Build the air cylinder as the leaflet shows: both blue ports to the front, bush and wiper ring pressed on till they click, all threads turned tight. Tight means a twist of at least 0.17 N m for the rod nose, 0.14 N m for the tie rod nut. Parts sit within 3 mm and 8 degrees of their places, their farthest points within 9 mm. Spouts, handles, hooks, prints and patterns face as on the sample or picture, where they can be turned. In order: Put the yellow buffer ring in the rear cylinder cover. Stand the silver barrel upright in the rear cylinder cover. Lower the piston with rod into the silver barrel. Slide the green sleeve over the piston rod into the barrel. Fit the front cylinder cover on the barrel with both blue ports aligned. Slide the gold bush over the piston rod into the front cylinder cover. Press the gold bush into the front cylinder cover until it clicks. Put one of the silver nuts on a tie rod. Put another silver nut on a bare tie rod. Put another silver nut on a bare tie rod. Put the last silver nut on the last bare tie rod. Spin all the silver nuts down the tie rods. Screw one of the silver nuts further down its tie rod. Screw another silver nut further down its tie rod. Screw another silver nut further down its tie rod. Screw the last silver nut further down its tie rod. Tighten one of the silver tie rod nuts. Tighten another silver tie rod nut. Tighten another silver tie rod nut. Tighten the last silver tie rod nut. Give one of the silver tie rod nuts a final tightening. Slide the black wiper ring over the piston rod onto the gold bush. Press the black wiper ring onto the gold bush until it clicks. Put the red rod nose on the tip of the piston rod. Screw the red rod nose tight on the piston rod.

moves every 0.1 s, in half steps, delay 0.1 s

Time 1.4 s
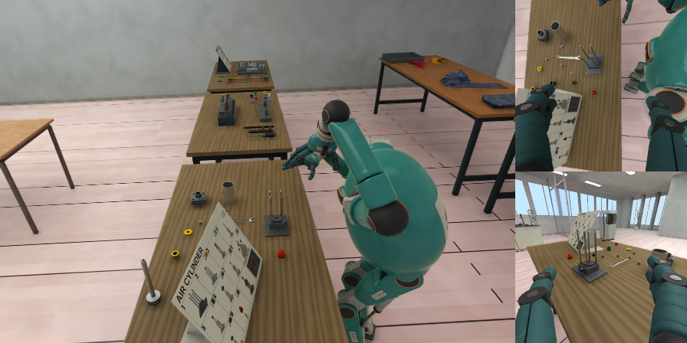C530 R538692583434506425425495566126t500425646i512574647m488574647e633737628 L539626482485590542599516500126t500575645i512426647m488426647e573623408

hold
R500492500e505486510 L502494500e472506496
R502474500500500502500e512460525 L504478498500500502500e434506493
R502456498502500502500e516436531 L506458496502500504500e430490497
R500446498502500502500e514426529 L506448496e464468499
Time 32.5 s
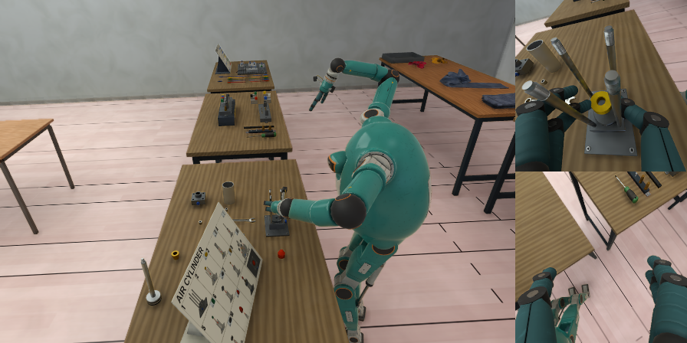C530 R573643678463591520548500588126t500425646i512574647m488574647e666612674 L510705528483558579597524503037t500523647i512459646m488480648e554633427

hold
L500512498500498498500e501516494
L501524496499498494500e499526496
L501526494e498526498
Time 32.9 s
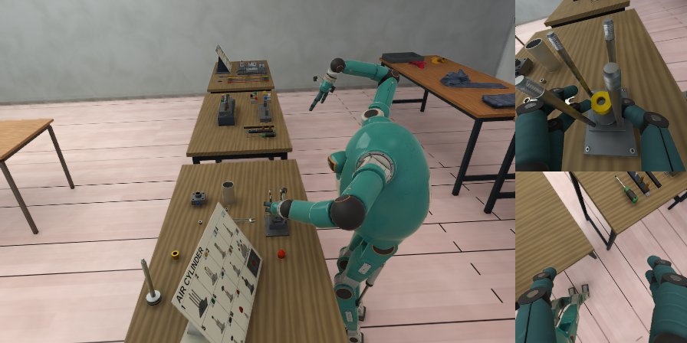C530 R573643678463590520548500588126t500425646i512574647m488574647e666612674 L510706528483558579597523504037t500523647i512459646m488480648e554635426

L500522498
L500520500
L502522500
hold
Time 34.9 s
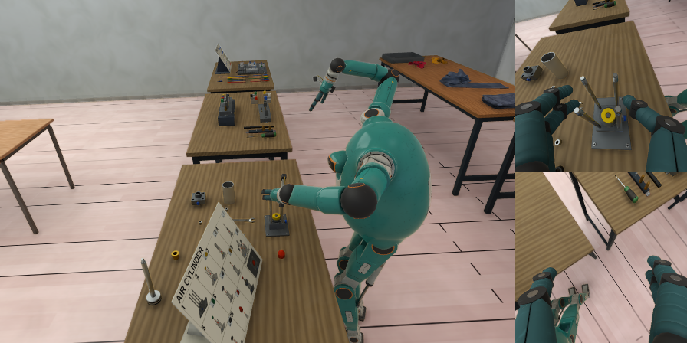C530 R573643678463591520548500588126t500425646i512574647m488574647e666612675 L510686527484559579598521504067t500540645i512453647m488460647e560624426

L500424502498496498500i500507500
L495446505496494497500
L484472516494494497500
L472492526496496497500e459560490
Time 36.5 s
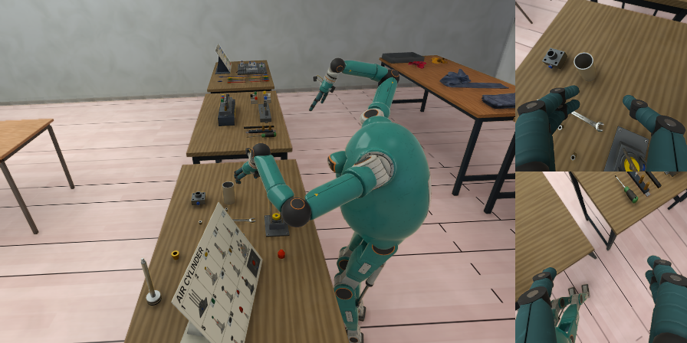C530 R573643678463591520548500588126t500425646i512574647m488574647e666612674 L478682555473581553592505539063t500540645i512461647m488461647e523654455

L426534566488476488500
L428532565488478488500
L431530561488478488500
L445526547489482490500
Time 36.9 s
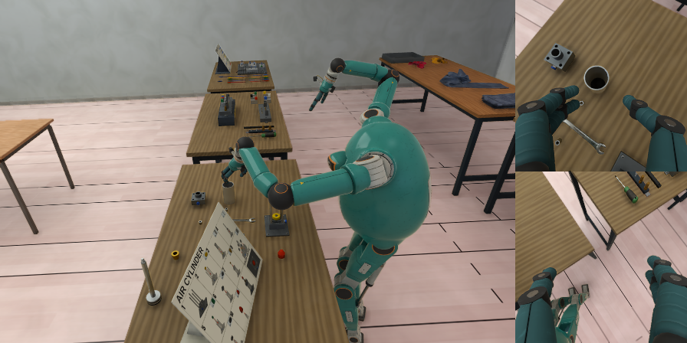C530 R573643678463591521548500588126t500425646i512574647m488574647e666612674 L462690569474588540584501554063t500540645i512461647m488461647e513655479

L463518531495488495500
L477510517498492498500
L491504505
hold
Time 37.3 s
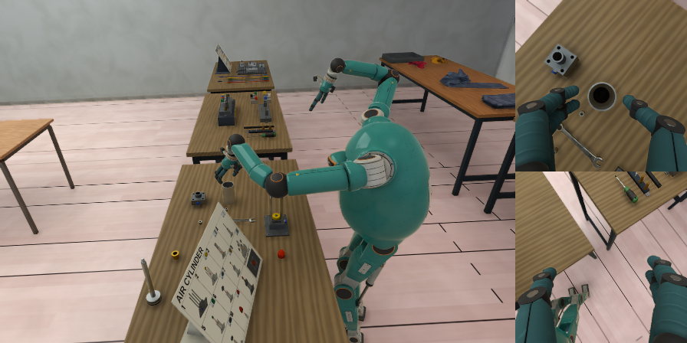C530 R573643678463591520548500588126t500425646i512574647m488574647e666612674 L455693576474591534579500561063t500540645i512461647m488461647e510654495

hold
L500504500t500501500i500499500m500499500
L502518502t500503500i500497500m500497500
L503534506
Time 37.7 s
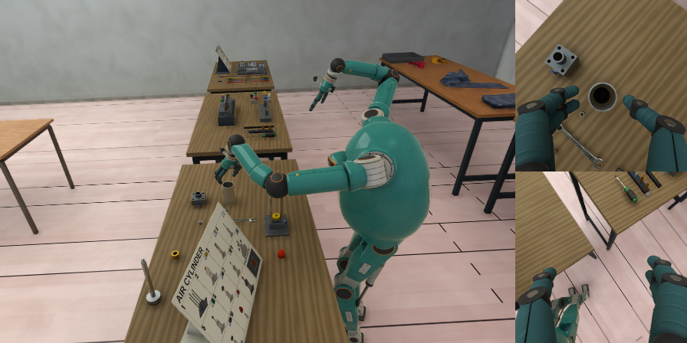C530 R573643678463591520548500588126t500425646i512574647m488574647e666612674 L455694576474590534579500561063t500541645i512460647m488461647e511654495

L505546507498502500500i500498500
L503550505
L502540502500500500500
L500528500
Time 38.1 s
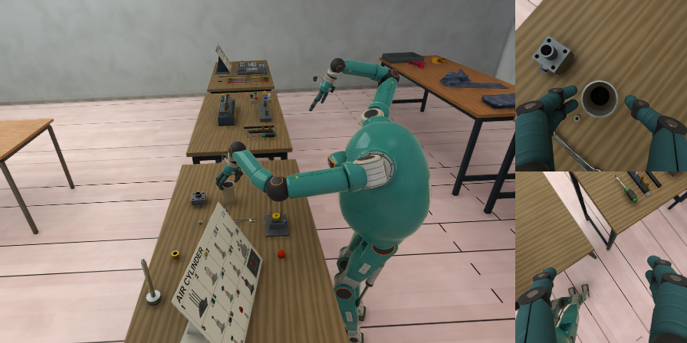C530 R573643678463591520548500588126t500425646i512574647m488574647e666612674 L456704577474591533580500561068t500543645i512458647m488458647e511659495

L500514500
L500504500
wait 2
L500502500t500495500i500505500m500505500
L502504500
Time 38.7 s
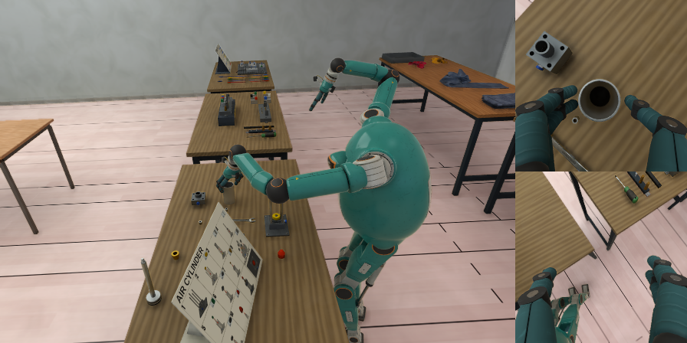C530 R573643678463590520548500588126t500425646i512574647m488574647e666612674 L456706577474591533580500561068t500543645i512458647m488458647e511660495

Lt500495500i500505500
Lt500495500i500505500m500505500
Lt500495500i500505500m500505500
Lt500495500i500505500m500505500
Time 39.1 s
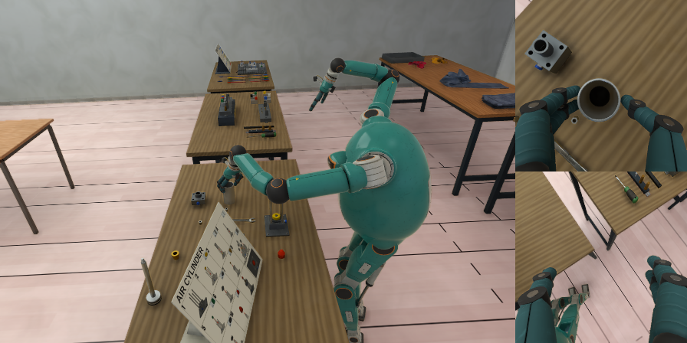C530 R573643678463591520548500588126t500425646i512574647m488574647e666612674 L456707577474591533580500561056t500537645i512464647m488464647e511661495

Lt500495500i500505500m500506500
Lt500494499i500504499m500505499
Lt500481495i500515497m500515497
Lt500468488i500524493m500524492
Lt500465486i500527492m500528491
L500496500t500464486i500529491m500529491
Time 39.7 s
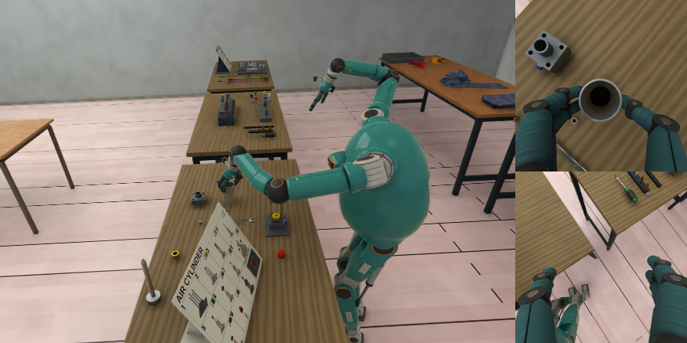C530 R573643678463591520548500588126t500425646i512574647m488574647e666612674 L456707577474591533580500561048t500532645i512468646m488468647e511661495

L500476498t500465486
L500454498500502500500
L503436496500506500500
L507428491500510500500
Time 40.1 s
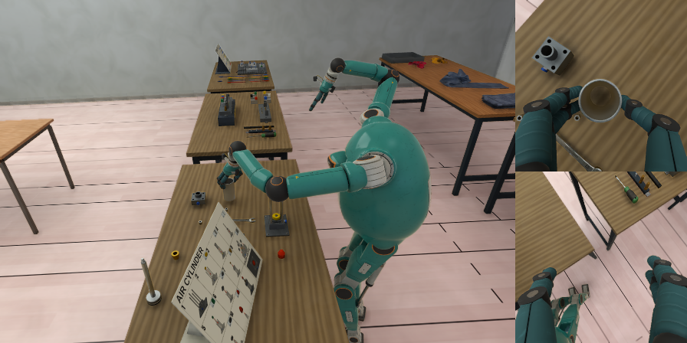C530 R573643678463590520548500588126t500425646i512574647m488574647e666612674 L456700577475591534580500560047t500532645i512468646m488468647e511658495

L524424475500510500500
L540430457500510500500
L554434443500514500500
L561438438500520500500
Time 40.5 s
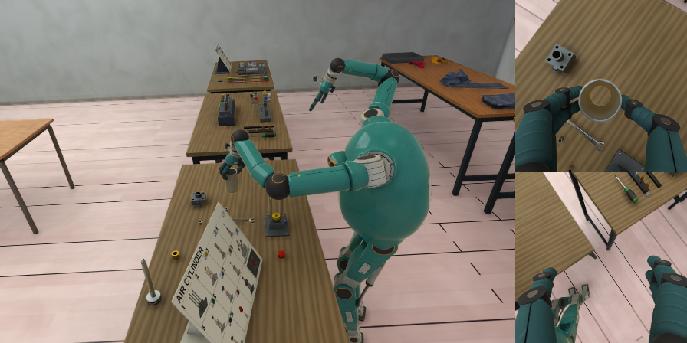C530 R573643678463591520548500588126t500425646i512574647m488574647e666612674 L463684570477591536585501553047t500532645i512468646m488468647e511651488

L564442434500522498500
L566446432500520498500
L568448431500518498500
L568450433498516498500
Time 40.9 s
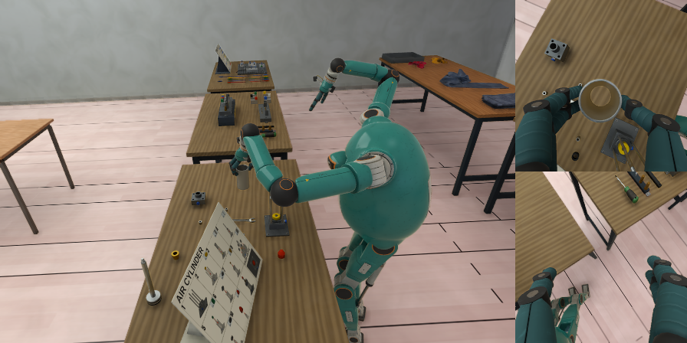C530 R573643678463591520548500588126t500425646i512574647m488574647e666612674 L477671556483590539592501540047t500532645i512468646m488468647e515646471

L566450430498516498500
L566450430500518498500
L567452428500520498500
L565456426500522500500
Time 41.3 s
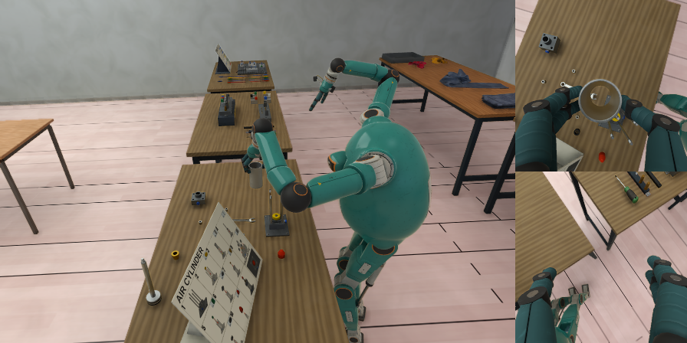C530 R573643678463591520548500588126t500425646i512574647m488574647e666612674 L492661541488590541596501527047t500532645i512468646m488468647e522640456

L562464420498522500500
L559474413498520498500
L551490408501516496500
L541504409500512498500
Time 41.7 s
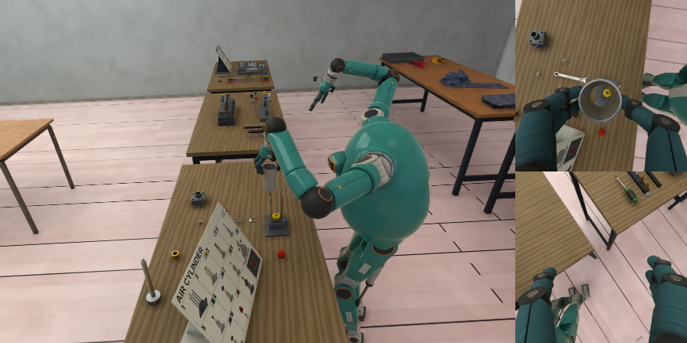C530 R573643678463591520548500588126t500425646i512574647m488574647e666612674 L507654520495591542599501511047t500532645i512468646m488468647e541632435

L526516427500510498500
L513518447500510498500
L504512472
hold
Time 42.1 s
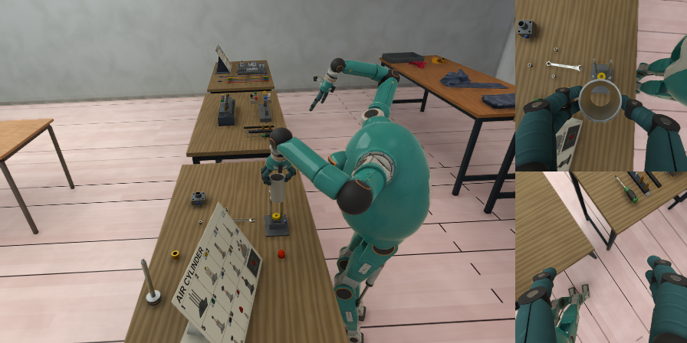C530 R573643678463590520548500588126t500425646i512574647m488574647e666612674 L511657509498591542600500505047t500532645i512468646m488468647e557622428

hold
hold
L500500516
L499500538498500502500
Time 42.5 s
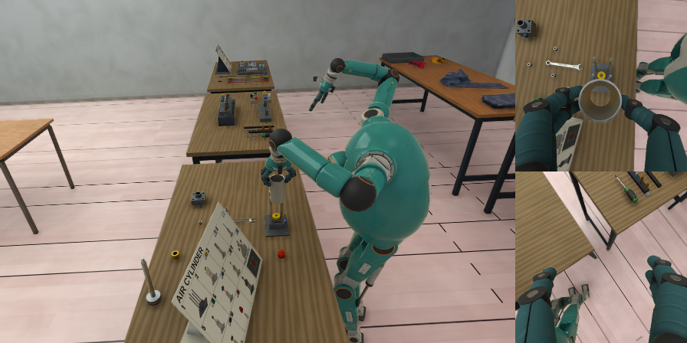C530 R573643678463590520548500588126t500425646i512574647m488574647e666612674 L511657510498591542600500505047t500532645i512468646m488468647e557623428

L497500562
L497498578497500504500
L498502574
L500508557
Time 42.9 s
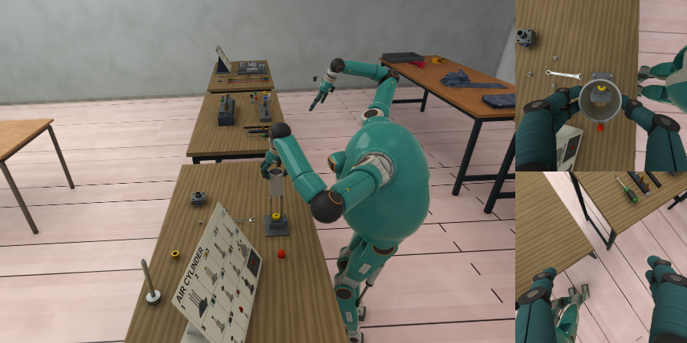C530 R573643678463591520548500588126t500425646i512574647m488574647e666612674 L510657523496591541600502505047t500532645i512468646m488468647e541634435

L502518531
L501524510
L500526502
L500522500
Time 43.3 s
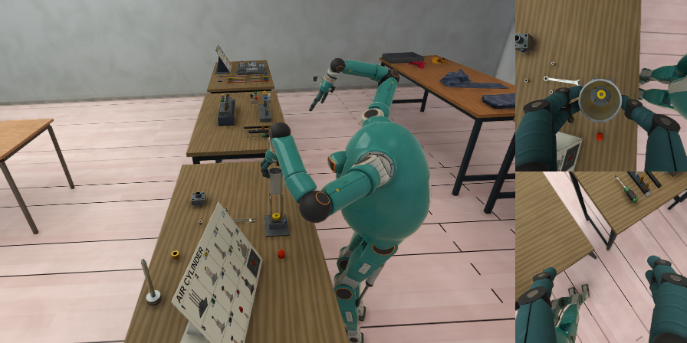C530 R573643678463590520548500588126t500425646i512574647m488574647e666612674 L510662529496591541600502505047t500532645i512468646m488468646e534639440

L500516498
L500514500498500500500
hold
hold
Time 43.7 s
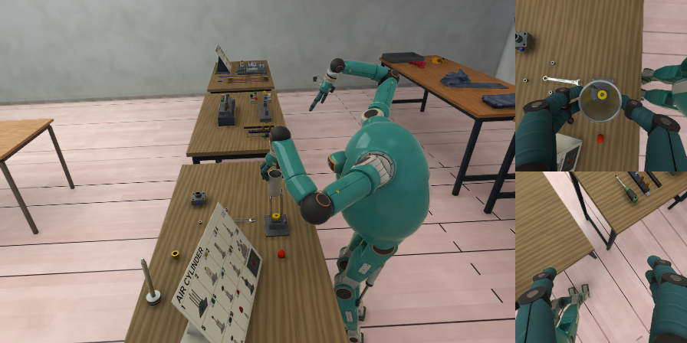C530 R573643678463591520548500588126t500425646i512574647m488574647e666612674 L510664529495591541600503505047t500532645i512468646m488468647e535639440

hold
hold
L502514498
L502530498
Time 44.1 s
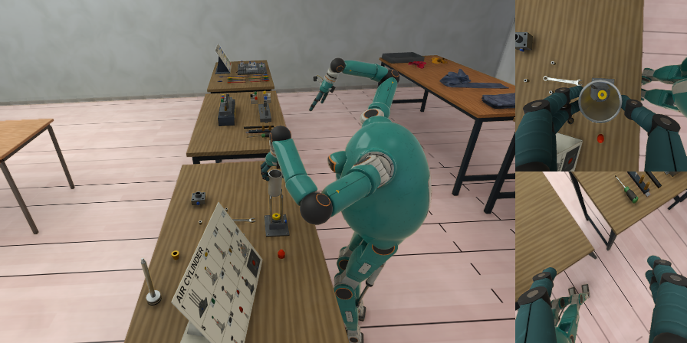C530 R573643678463590520548500588126t500425646i512574647m488574647e666612674 L510665529495591541600503505047t500532645i512468646m488468647e535640439

L502548498500500498500
L502564500
L502570500
L504572499
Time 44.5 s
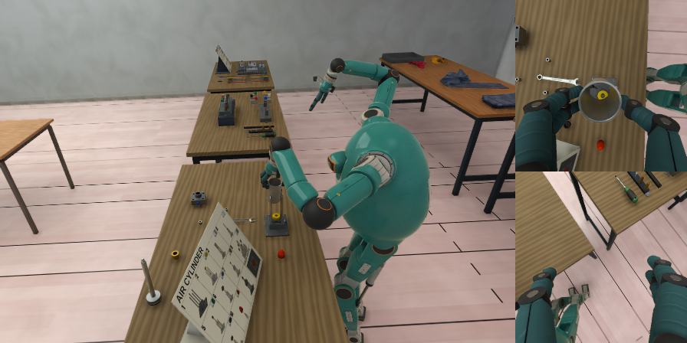C530 R573643678463591520548500588126t500425646i512574647m488574647e666612674 L510676529495591541600503506047t500532645i512468646m488468647e537643438

L506574497
L507574495
L509574493
L507568491
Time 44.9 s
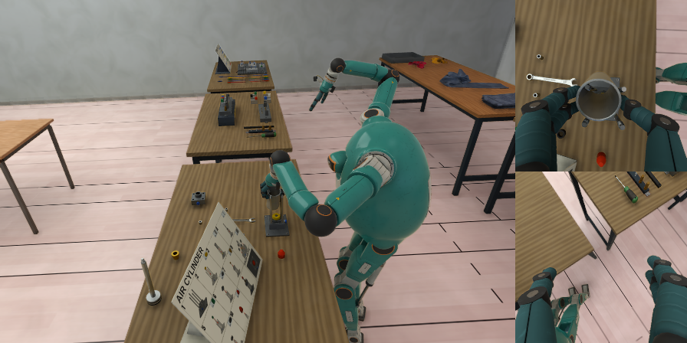C530 R573643678463591520548500588126t500425646i512574647m488574647e666612674 L509690529494591541600503506042t500527644i512464647m488473645e538648436

L506542503t500476490i500540487m500517494
L508528503t500490497i500527491m500512496
L512522500i500526492m500510498
Lt500494499
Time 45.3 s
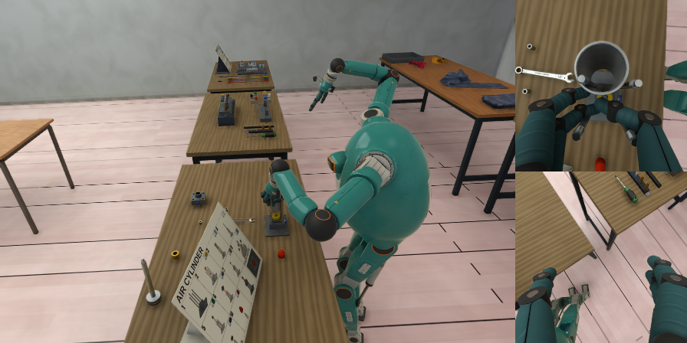C530 R573643678463591520548500588126t500425646i512574647m488574647e666612674 L509697529493591540600504508000t500500634i512477645m488494640e539652436

Li500527491m500510497
L510512501t500492497i500530489m500513494
Lm500513494
hold
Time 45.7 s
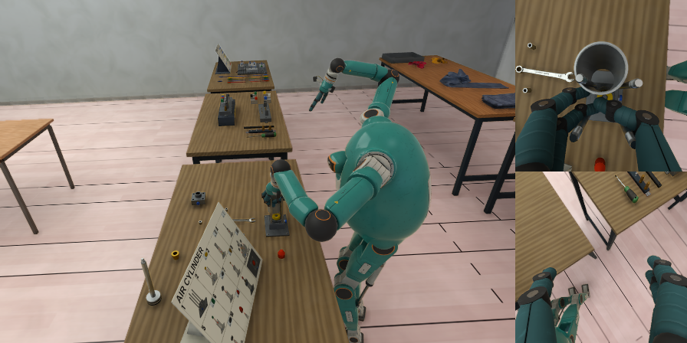C530 R573643678463591520548500588126t500425646i512574647m488574647e666612674 L509698528492592539600505508000t500498635i512477646m488493642e539652436

Lt500495498i500523493m500510496
Lt500499499i500508498m500504499
L508508501t500501500i500499500m500499500
Lt500503500i500498500m500499500
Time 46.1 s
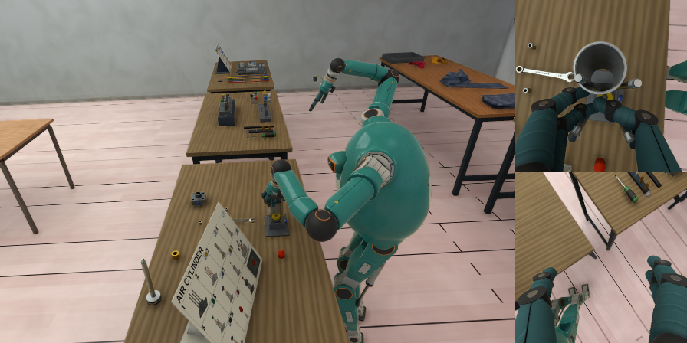C530 R573643678463591520548500588126t500425646i512574647m488574647e666612674 L509698529492592539600505508000t500498635i512476647m488492642e539652436

Lt500504500i500498499m500498499
Lt500504501i500499500m500498500
Lt500524507i500490499m500483502
Lt500541509i500480499m500468503
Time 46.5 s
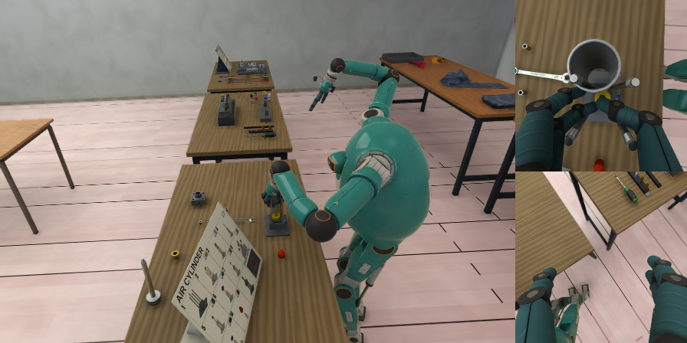C530 R573643678463591520548500588126t500425646i512574647m488574647e666612674 L510698529495591540600503506007t500503636i512470646m488488643e539653436

Lt500542508i500470499m500458502
Lt500527503i500477499m500473501
Lt500512501i500486499m500490500
L500500500i500502500m500501500
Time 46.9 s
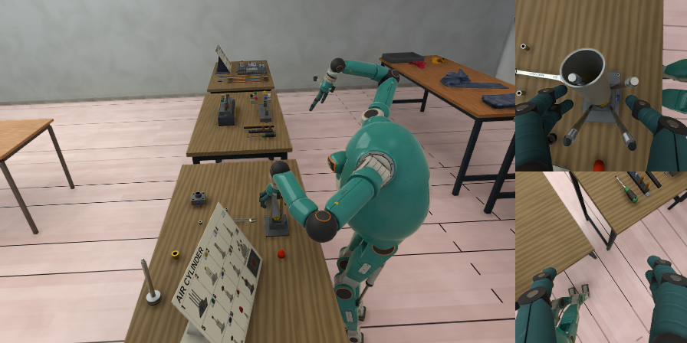C530 R573643678463590520548500588126t500425646i512574647m488574647e666612674 L510698529496591540600502506084t500547645i512441646m488450646e539653436

Li500509501
L500496500i500511501
L500494500i500508501
L500492500
